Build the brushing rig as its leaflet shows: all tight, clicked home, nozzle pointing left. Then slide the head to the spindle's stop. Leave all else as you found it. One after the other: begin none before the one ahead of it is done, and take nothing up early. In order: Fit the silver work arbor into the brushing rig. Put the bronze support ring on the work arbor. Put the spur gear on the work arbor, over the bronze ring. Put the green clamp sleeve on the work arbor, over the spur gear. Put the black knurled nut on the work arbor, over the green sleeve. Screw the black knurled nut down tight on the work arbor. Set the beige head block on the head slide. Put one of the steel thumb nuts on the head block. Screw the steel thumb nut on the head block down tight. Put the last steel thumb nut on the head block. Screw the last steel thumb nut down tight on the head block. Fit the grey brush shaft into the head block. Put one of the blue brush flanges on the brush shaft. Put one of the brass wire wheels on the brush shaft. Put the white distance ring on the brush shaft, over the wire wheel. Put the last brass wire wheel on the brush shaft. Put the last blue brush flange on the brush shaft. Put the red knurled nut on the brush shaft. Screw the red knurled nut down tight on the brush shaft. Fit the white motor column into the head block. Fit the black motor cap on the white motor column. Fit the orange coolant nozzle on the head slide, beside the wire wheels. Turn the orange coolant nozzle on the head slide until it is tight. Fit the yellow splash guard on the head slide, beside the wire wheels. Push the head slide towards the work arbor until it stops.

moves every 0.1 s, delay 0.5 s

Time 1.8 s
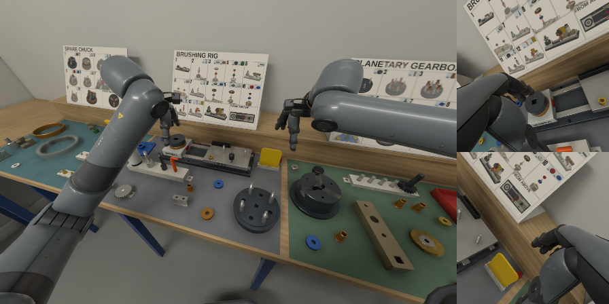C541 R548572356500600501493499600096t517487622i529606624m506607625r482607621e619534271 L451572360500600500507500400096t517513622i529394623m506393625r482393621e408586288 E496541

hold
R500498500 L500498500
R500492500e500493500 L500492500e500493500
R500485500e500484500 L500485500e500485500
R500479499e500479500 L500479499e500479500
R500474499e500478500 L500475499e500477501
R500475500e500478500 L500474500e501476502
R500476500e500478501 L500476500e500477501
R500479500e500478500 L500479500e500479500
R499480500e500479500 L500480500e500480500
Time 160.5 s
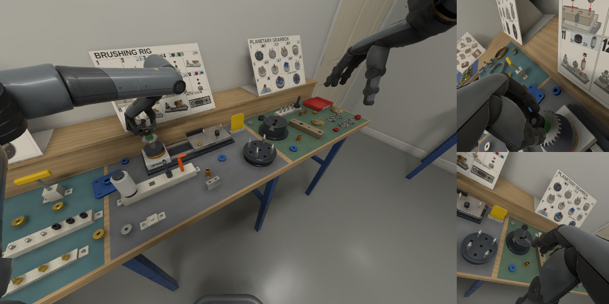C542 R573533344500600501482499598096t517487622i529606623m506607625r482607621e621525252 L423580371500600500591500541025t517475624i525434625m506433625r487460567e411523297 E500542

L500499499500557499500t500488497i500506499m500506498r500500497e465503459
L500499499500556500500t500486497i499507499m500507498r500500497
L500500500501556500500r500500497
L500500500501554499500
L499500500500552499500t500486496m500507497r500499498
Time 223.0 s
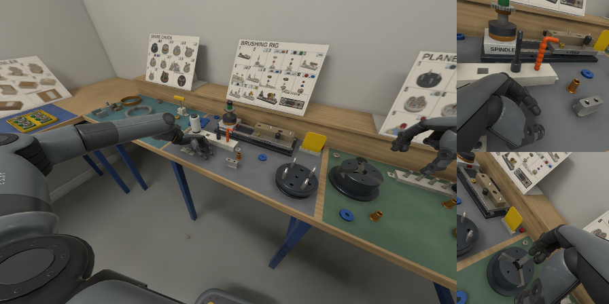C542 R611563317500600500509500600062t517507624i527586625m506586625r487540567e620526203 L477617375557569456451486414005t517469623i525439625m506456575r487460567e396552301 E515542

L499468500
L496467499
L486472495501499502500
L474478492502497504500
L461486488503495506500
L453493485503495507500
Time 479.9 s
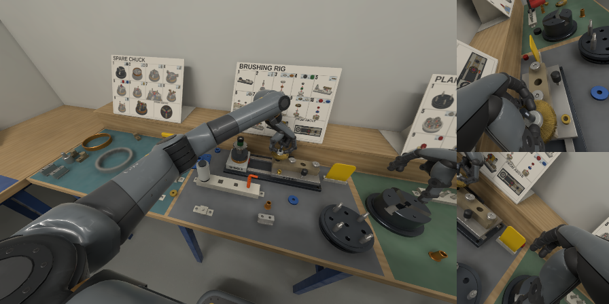C542 R622582312500600500516500599084t517496624i528597625m506597625r487540566e618525198 L553607367488597479401486491012t517474608i526436609m506455564r486457556e466567322 E515542

R546514480500510499500 L456481497503487500500m500500505r500501505
R545514480500509499500 L447491496503485500500m500501504r500501505
R545514480500509499500 L446494496503485500500m500500503
R546515480500510500500 L447496496503485501500e444505490
R547515480500510500500 L448497496503486501500m500500501
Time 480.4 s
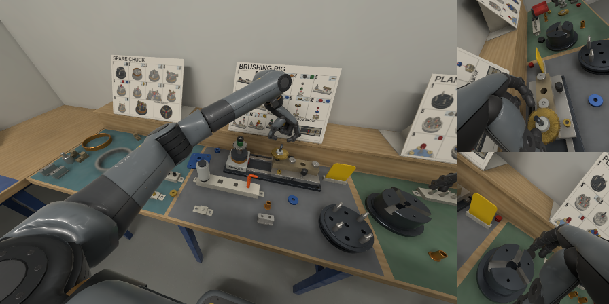C542 R647590301499600500534500594084t517496624i528597625m506597625r487540566e615523194 L549589367489597480402486488021t517480608i526428609m506456569r487458561e463560324 E515542

R547515480500510499500 L447497496503486501500
R546515480500510499500 L447497496503485500500
R546514480500510499500 L446496496503485500500
R546515480500510499500 L446496496503486501500
R544517481500510499500 L448496496503486501500
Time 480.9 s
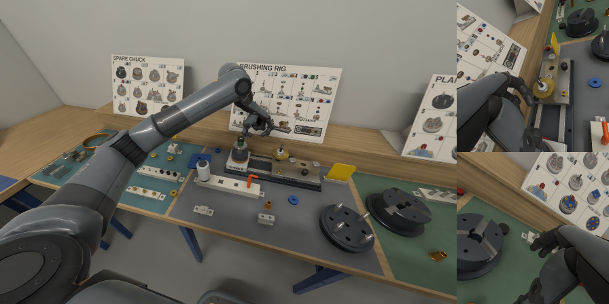C542 R673598291499600500550500587084t517496624i528597625m506597625r487540566e616524195 L522584365494599484409488461021t517480608i526428609m506456575r487460567e433565322 E515542

R541520483499510499500 L448497497503486500500
R529521488 L447497497503486500500
R516520493500502499500 L446496497502485501500e464478460
R507511497 L446496496502485500500
L448496496503486500500
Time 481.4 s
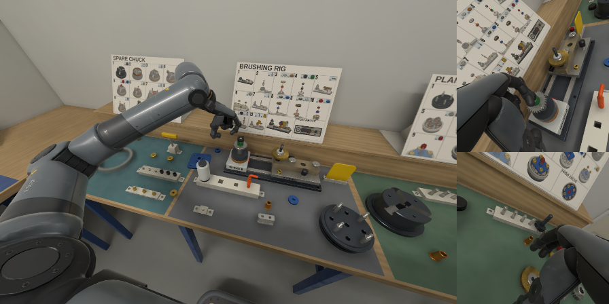C542 R698606280500600500565500576084t517496624i528597625m506597625r487540566e621528202 L494582363498599490423492437021t517480608i526428609m506456575r487460567e407565310 E515542

L452495495503487501500e480486460
L457496496503488501500e487513472
L466499498502490500500
L476500499501493501500
L488500500
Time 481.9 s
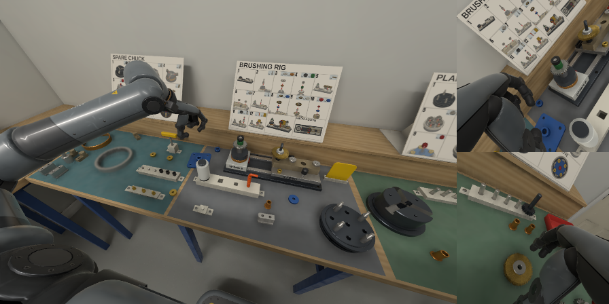C542 R709614275500600500570500571084t517496624i528597625m506597625r487540566e624533209 L465579361500600496443497418021t517480608i526428609m506456575r487460567e386554289 E515542

L496500500
hold
hold
hold
R500501501
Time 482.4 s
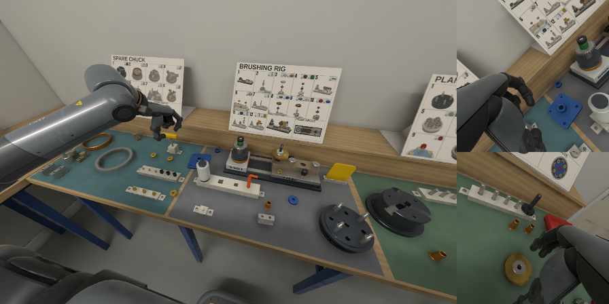C542 R709615275501600500570500571084t517496624i528597625m506597625r487540566e625533209 L447578360500600501458500409021t517480608i526428609m506456575r487460567e380558273 E515542

R504507505
R509514510
R513519514
R514521515
R510522511500500500500
R505520505
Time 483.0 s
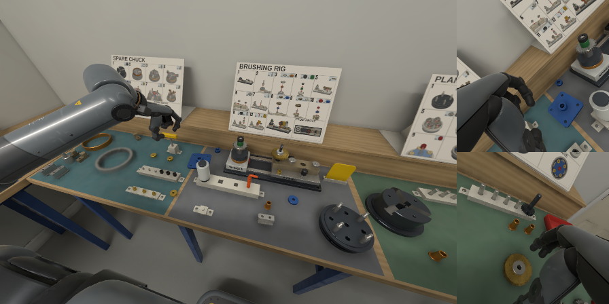C542 R709615276501600500570499571084t517496624i528597625m506597625r487540566e625533210 L447578360499600500458500409021t517480608i526428609m506456575r487460567e380558273 E515542

R502515501
R501511500e501505508
R500510500
R499509501
hold
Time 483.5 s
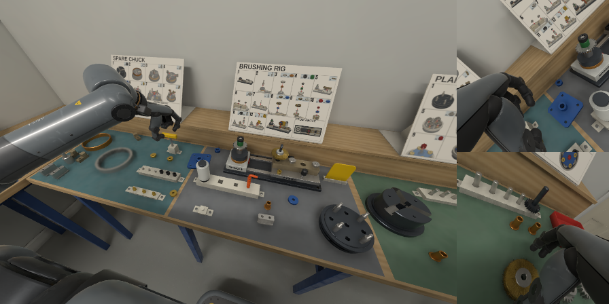C542 R714626282500600500570500571084t517496624i528597625m506597625r487540566e628543220 L447578360499600500458500409021t517480608i526428609m506456575r487460567e379558273 E515542

R500505499
hold
hold
R500503499m500501501
R500501499t500503500i500497500m500496501
